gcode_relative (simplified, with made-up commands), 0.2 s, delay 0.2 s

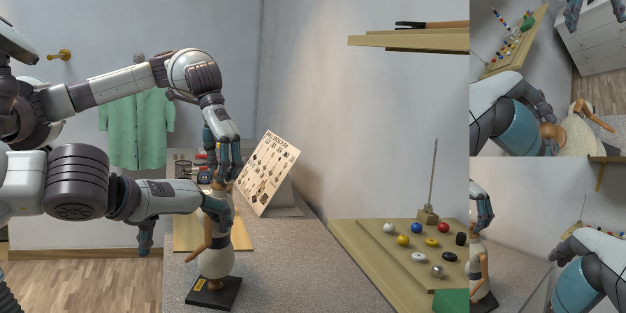R 680 -447 324, 9 52 -85, 88 35 31, 119, tips 21 -14 152, 30 130 154, 6 130 155. L 712 -110 338, 1 1 -100, -65 76 0, 22, tips 21 -36 153, 34 -79 154, 8 -79 154. Base. Camera 804 -1164 660, -5 97 -25, 100 7 5

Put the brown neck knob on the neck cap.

T2 G91 G1 X0.7 Y0.2 Z-0.1 A0.2 B0.0 C-15.4 S7.3
